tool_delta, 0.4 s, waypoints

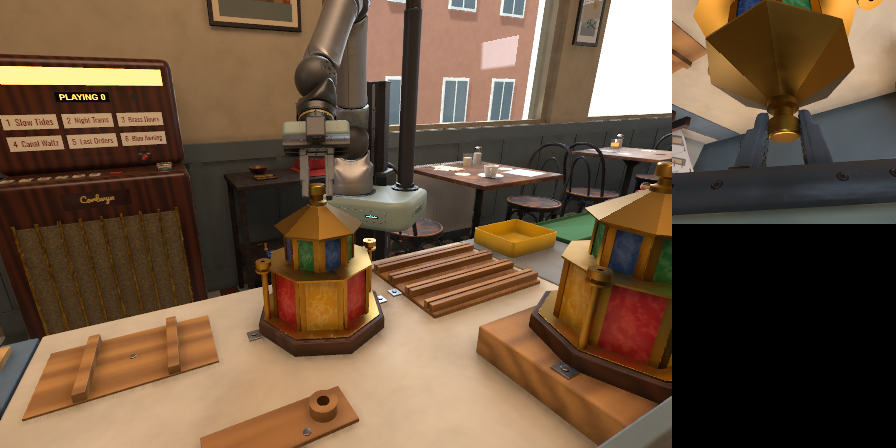R -32 131 558, 2 81 -59, 100 0 3, 27. Base. Camera 362, -1 32 95, 100 2 0

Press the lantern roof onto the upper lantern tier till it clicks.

R500500500500500500527 B500500500
